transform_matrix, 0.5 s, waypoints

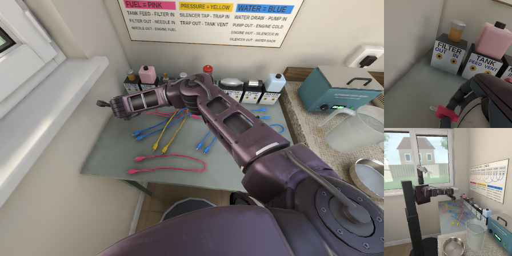R 609 122 34, 21 35 -91, 87 -50 1, 2, tips 15 29 90, 15 49 91, 5 38 52, -9 36 47, -18 35 43. Base. Head -18 56. Camera 119 -22 528, 53 -17 -83, -31 -95 0
matrix: 0.452 0.867 0.209 0.609 0.793 -0.498 0.350 0.122 0.407 0.008 -0.913 0.034; gripper: 0.002; thumb: 0.015 0.029 0.090; index: 0.015 0.049 0.091; middle: 0.005 0.038 0.052; ring: -0.009 0.036 0.047; little: -0.018 0.035 0.043
base: 0.000 0.000 0.000
head: -0.311 0.981

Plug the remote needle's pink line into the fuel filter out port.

matrix: 0.453 0.867 0.207 0.609 0.793 -0.498 0.350 0.122 0.407 0.006 -0.914 0.049; gripper: 0.000; thumb: 0.016 0.038 0.085; index: 0.016 0.042 0.087; middle: 0.006 0.038 0.053; little: -0.018 0.036 0.042
